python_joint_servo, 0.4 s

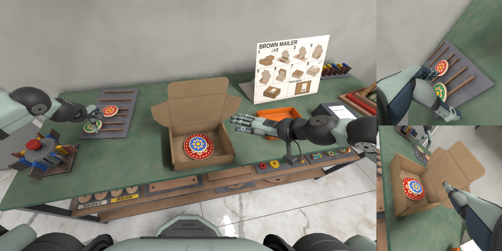R joints 124 83 72 135 51 -5 -75, 408 -213 945, 12 13 -98, 70 69 18, 24, tips 47 87 62, 22 120 82, 3 128 86, -15 122 82. L joints 130 67 51 108 59 16 -42, 517 377 897, 1 0 -100, -98 -22 -1, 81, tips 13 14 101, 18 -90 104, 3 -94 103, -10 -94 100. Torso joints 650. Base. Head 0 52. Camera 128 0 1376, 61 0 -79, 0 -100 0
right.servo_j([2.161, 1.445, 1.264, 2.363, 0.897, -0.092, -1.314])
right.gripper.move(0.024)
right.move_thumb(0.047, 0.087, 0.062)
right.move_index(0.022, 0.120, 0.082)
right.move_middle(0.003, 0.128, 0.086)
right.move_ring(-0.015, 0.122, 0.082)
left.servo_j([2.260, 1.175, 0.892, 1.883, 1.036, 0.273, -0.728])
left.gripper.move(0.081)
left.move_thumb(0.013, 0.014, 0.101)
left.move_index(0.018, -0.090, 0.104)
left.move_middle(0.003, -0.094, 0.103)
left.move_ring(-0.010, -0.094, 0.100)
torso.move(0.650)
base.move(0.000, 0.000, 0.000)
head.move(0.001, 0.909)

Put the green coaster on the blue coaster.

right.servo_j([2.162, 1.446, 1.265, 2.364, 0.898, -0.092, -1.314])
right.move_thumb(0.047, 0.088, 0.062)
right.move_index(0.023, 0.120, 0.082)
right.move_ring(-0.015, 0.122, 0.081)
left.servo_j([2.152, 1.124, 0.888, 1.607, 0.973, 0.270, -0.754])
left.move_index(0.018, -0.093, 0.102)
left.move_middle(0.003, -0.093, 0.103)
head.move(0.002, 0.907)
